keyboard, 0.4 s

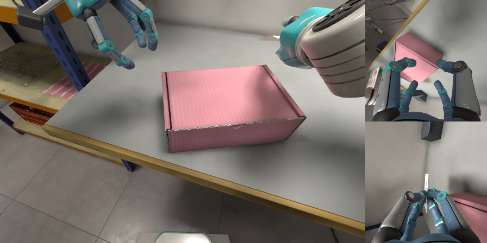R 219 154 333, 29 37 88, -68 73 -9, 0, tips 0 -5 123, 7 0 124, 0 7 123, -8 0 122. L -84 152 283, 44 89 -6, -88 45 13, 54, tips 0 34 123, 34 0 123, 0 -34 123, -34 0 123. Base. Head 1 51. Camera 1091, 0 78 63, 100 0 0

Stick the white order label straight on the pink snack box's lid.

R> a91 r1 s61 k3 q6 middle 1 0 -1 L> d26 f6 w7 i3 e4 j5
